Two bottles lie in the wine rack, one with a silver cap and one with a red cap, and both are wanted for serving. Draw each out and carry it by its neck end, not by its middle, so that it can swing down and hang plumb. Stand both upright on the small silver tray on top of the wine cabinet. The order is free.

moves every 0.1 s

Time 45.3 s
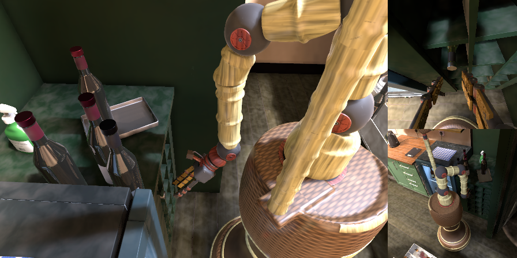C545 R481713378434575490504517599049e531555384

R493524495499502503500
R495515497e476522507
R497506498
hold
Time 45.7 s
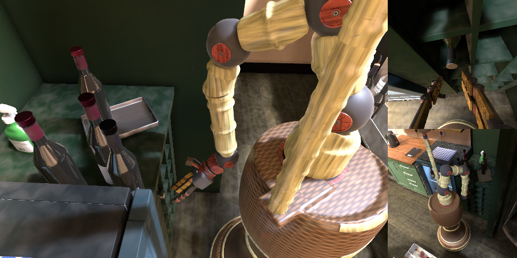C545 R480719377433573490505518598049e521564386

hold
hold
hold
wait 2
R500499500
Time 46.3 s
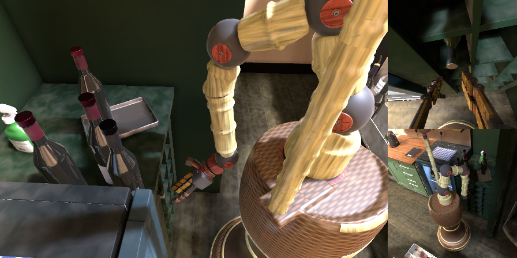C545 R480719377433573490505518598049e521564386

hold
hold
hold
R496499500
R491501500e489504499
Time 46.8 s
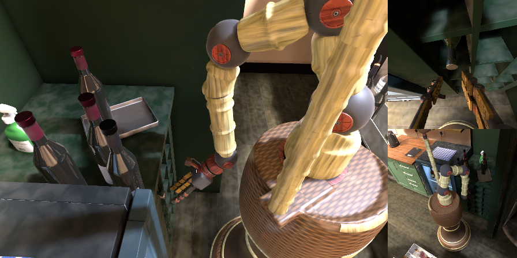C545 R478719377433573490505518598049e521564386

R482504500e480506499
R476506500
R472507500
R474506500
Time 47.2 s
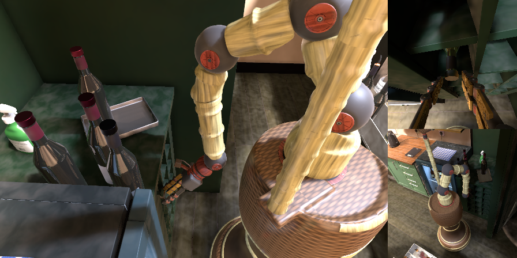C545 R469722377433573490505518598049e514567385

R480504500
R487502500
hold
R499499500
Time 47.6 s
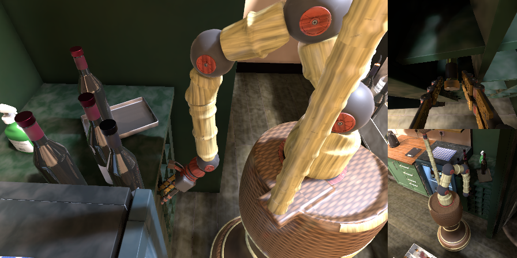C545 R463724377433573490505518598049e512568383

hold
R501498500500501500460
R501498499500501500460
R501498499500500500460
hold
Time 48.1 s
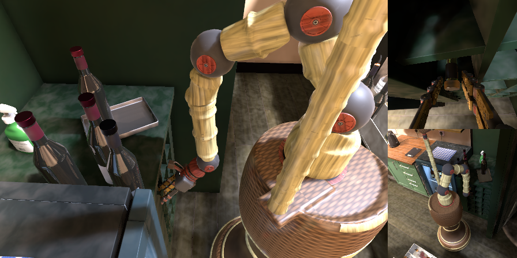C545 R463724377433573491506518598049e511568383

hold
R501499500500500501460
R501499500500500501460
hold
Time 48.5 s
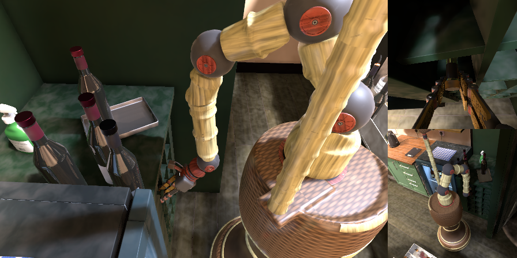C545 R463724377432573490505518598032e512569383

hold
hold
hold
hold
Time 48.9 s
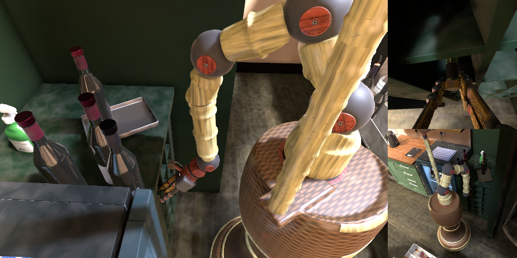C545 R463724377432573490505518598031e512569383

hold
hold
R509498499500500499500
R518497499
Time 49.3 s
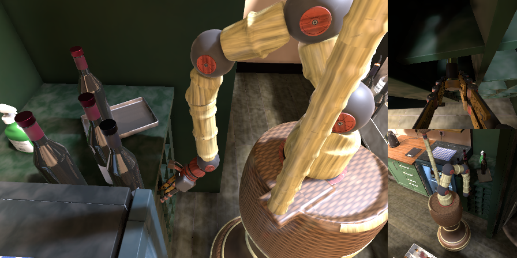C545 R464724377433573490505518598031e512568383

R532496500501498497500
R543494502501496495500
R552491505502494493500
R557488508502493493500
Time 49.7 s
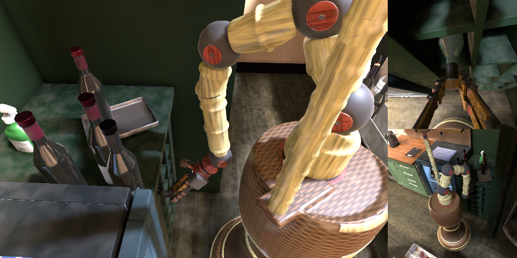C545 R480722378437577488501516599031e517565389

R557483512503493492500
R555478514504492492500
R550470516505492492500
R544462517505491492500
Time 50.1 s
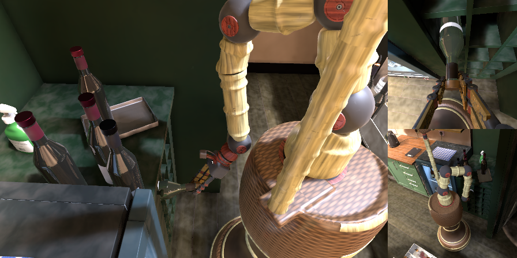C545 R502714383447583486492512599031e531553401

R531451517504492493500
R518444516504492495500
R506439513504492497500
R499438510503493498500
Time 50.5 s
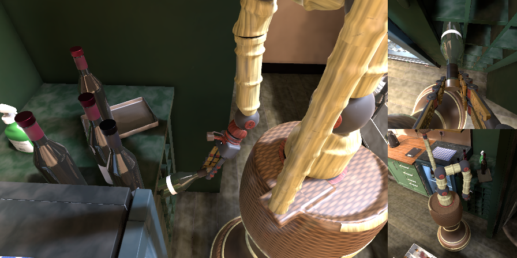C545 R511697389457589486483507598031e541527399

R490438506502494499500
R483440502501496500500
R475444497500497499500
R474450495500499499500
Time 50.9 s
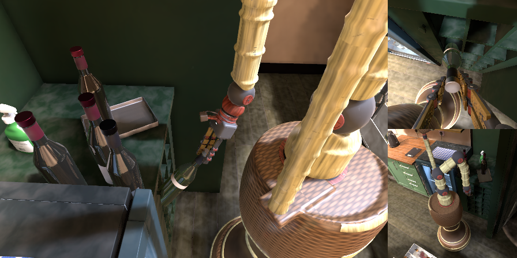C545 R506671390463592487477505597032e545504388

R499464500500499498500
R528477507499499500506
R547479512
R545475511e537482501
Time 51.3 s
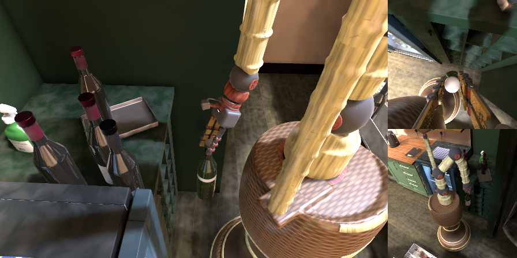C545 R512660392464592486476506597031e552494387

R513472503e521481482
R474471493e503484472
R450469488
R450466489e499486475
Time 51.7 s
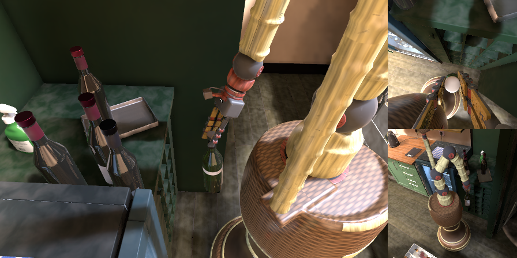C545 R509649391466593487476505597032e557486378

R470458496500501501500
R491448502e536480469
R503442506500502501500e547482465
R505442506501502500500e548489463
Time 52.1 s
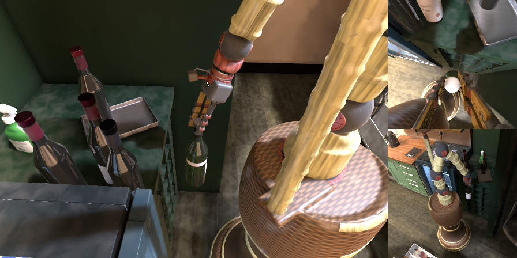C545 R501632390465593487477505597032e570478365

R501441507e544494464
R498441507501501500500
R499441508501501500500
R501441507501501500500
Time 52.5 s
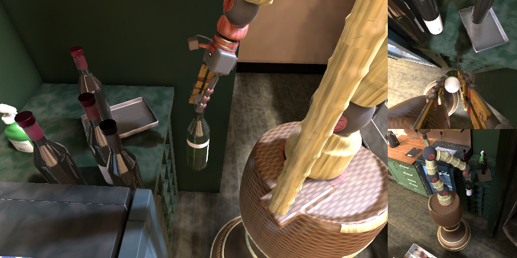C545 R501609393465593490479503598031e587476351

R501441507501501500500
R501440507501502500500
R499440507
R497441507501501501500
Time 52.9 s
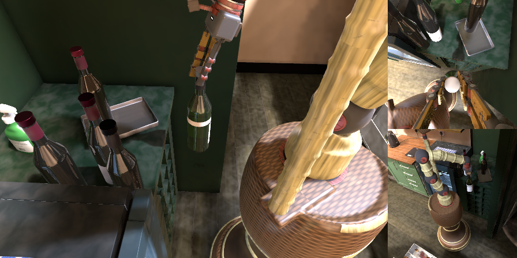C545 R502587395465593492482501598031e599477341

R491447509
R483454512
R473465515
R464474517
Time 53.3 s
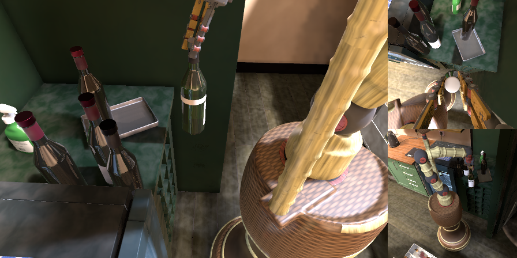C545 R495570400465594493482501598031e598476342

R456484518501499502500
R452491519
R451496520500499503500
R452498521
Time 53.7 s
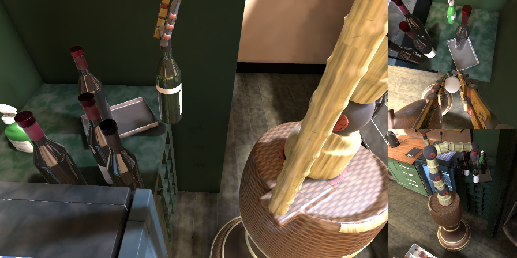C545 R476567408465593493481500598031e583474354

R453500522500499502500
R454501523500499502500
R457502522500499503500
R462501521
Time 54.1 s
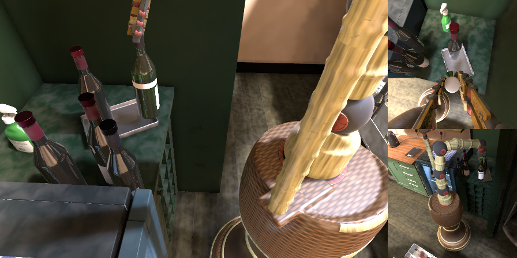C545 R456569417464593491479501598031e566476366

R471501517
R479499513501500502500
R487498509
R492496506
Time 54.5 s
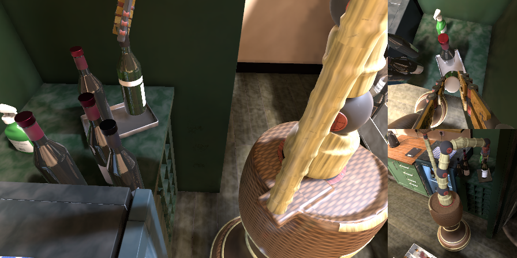C545 R446571423463593492479500598031e557479372

hold
hold
hold
hold
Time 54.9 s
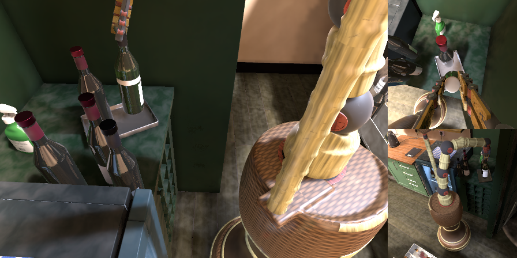C545 R444571424462592492479500598031e556479373

hold
hold
R503496499
hold
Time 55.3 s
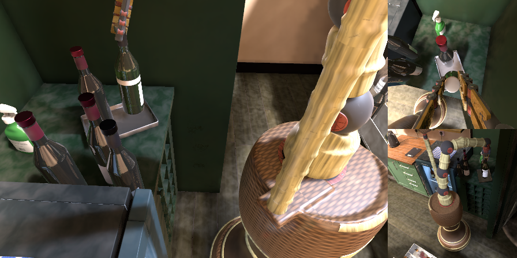C545 R444571424462592492479500598031e556479373

hold
R503495500
hold
hold
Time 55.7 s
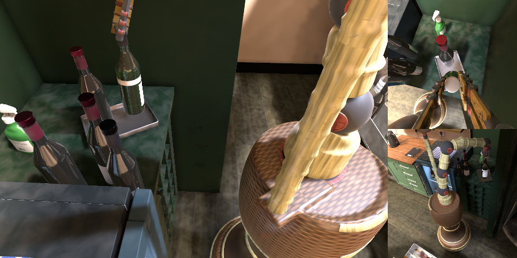C545 R445571423462592492479500598031e556479373

hold
R500499499
R498503498
R495510498500500499500
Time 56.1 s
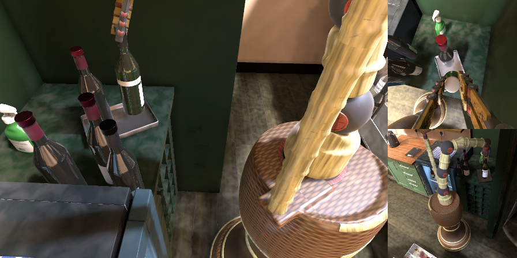C545 R444572423462592492479500598031e555479373

R492515497501500498500
R492516497
R495514497501500499500
R499510499
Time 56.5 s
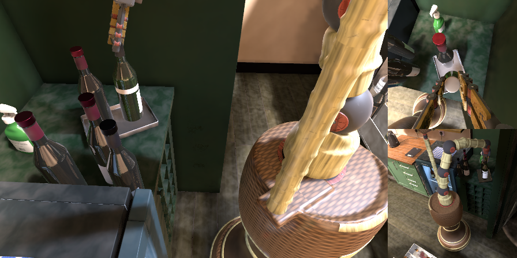C545 R440580422465593493479500598031e550481375

R502507499
R503504500
R503505499
hold
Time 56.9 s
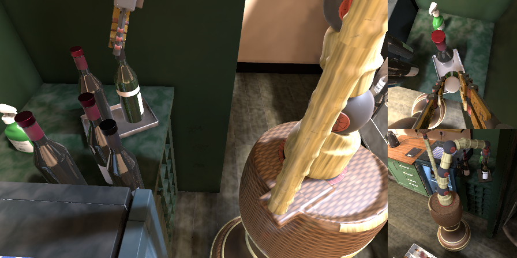C545 R440582422465593493479499598031e549481375

hold
R501504499500500500510
R501502499500500500517
R501501499
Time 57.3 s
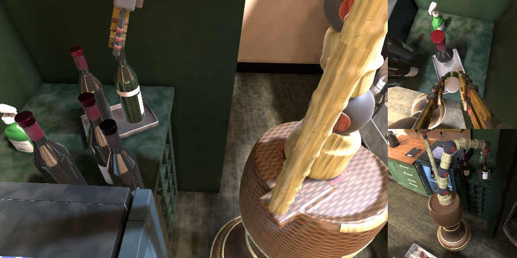C545 R440582422465593494479499598031e549481375

hold
hold
hold
hold
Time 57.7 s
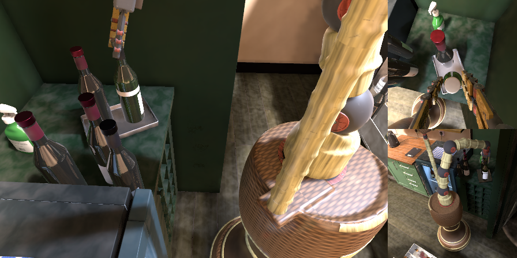C545 R440583422465593493479499598049e549481375

R503497499
R503495500
R505490500
R508482501
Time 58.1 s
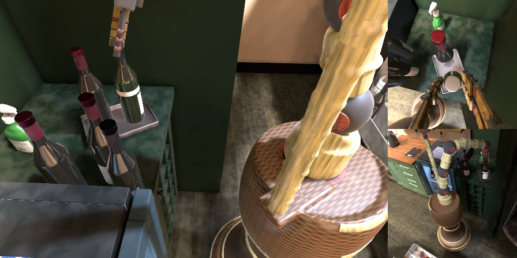C545 R441581422465593493479499598049e550481375

R511473501
R514465502
R515461502
R514463503
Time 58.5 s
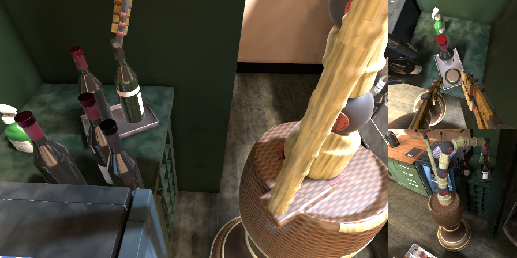C545 R445571423465593493479499598049e556479372

R512468502
R509479501
R506486501
R503492501
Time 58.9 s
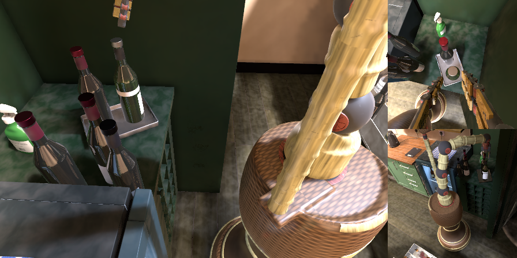C545 R449560424465593493479499598049e559478371

hold
R502498499
hold
hold
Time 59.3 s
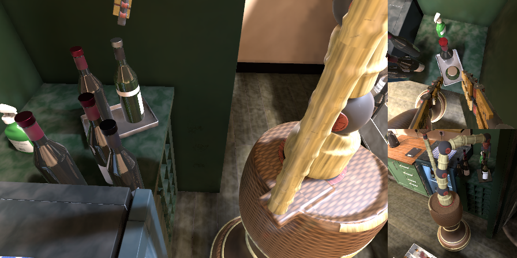C545 R449559424465593493479499598049e559478370

hold
hold
hold
hold
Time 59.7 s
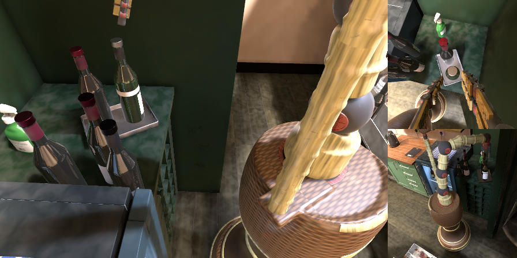C545 R449559424465593493479499598049e559478370

done
